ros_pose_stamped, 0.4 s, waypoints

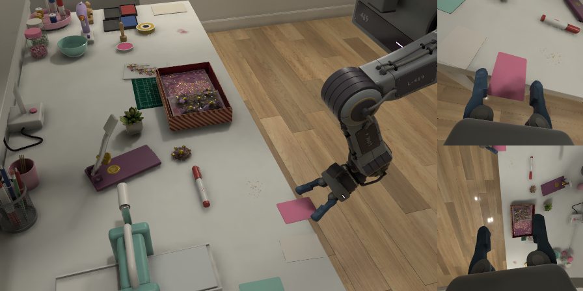R 333 -142 489, 11 19 -98, 96 22 15, 72. L 304 188 19, 82 1 -57, 2 -100 0, 72. Base. Camera 683 770 775, -19 -73 -66, -97 26 0
right_pose: {position: {x: 0.3333, y: -0.1417, z: 0.4888}, orientation: {x: -0.616, y: -0.780, z: -0.110, w: 0.014}}
right_gripper: {position: 0.0720}
left_pose: {position: {x: 0.3045, y: 0.1876, z: 0.0192}, orientation: {x: -0.886, y: -0.010, z: -0.463, w: 0.003}}
left_gripper: {position: 0.0720}
base: {forward: 0.0000, left: 0.0000, turn_left: 0.000}

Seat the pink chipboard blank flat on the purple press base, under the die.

right_pose: {position: {x: 0.3333, y: -0.1418, z: 0.4886}, orientation: {x: -0.616, y: -0.780, z: -0.110, w: 0.014}}
left_pose: {position: {x: 0.3017, y: 0.1871, z: 0.0095}, orientation: {x: -0.886, y: -0.009, z: -0.463, w: 0.004}}
